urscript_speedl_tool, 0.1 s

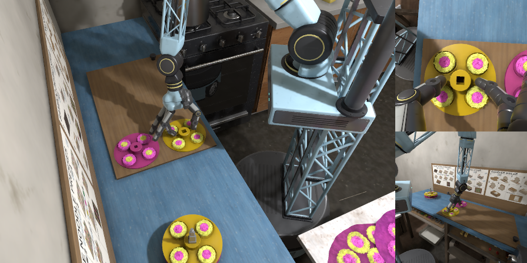R -65 900 818, 14 94 -32, -92 0 -39, 60, tips 0 -43 176, 30 125 157, 0 40 178, -30 124 157. Base. Camera 947, -1 75 66, 100 1 0

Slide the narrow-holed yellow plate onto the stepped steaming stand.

speedl(in_tool([-0.006, 0.004, 0.013, 0.00, 0.00, 0.00]), a=5)
rq_move(154)
set_thumb([0.000, 0.000, 0.000])
set_index([0.000, 0.000, 0.000])
set_middle([0.000, 0.000, 0.000])
set_ring([0.000, 0.000, 0.000])
set_base([0.000, 0.000, 0.00])
